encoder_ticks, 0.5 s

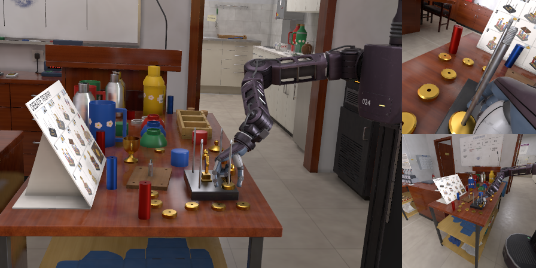R joints 82 31 -110 94 34 -52 117, 582 -54 801, 12 35 -93, 95 -32 0, 33, tips 13 8 104, 13 71 105, 5 37 62, -8 34 55, -18 34 49. Torso joints 609. Base. Camera 1244 1039 1245, -45 -86 -23, -89 45 5
2981,2406,794,3122,2432,1458,3381,33,13,8,104,13,71,105,5,37,62,-8,34,55,-18,34,49,609,0,0,2048

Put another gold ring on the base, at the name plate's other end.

3109,2420,840,3184,2588,1375,3311,33,13,8,104,13,71,105,5,37,62,-8,33,56,-17,33,50,612,0,0,2048
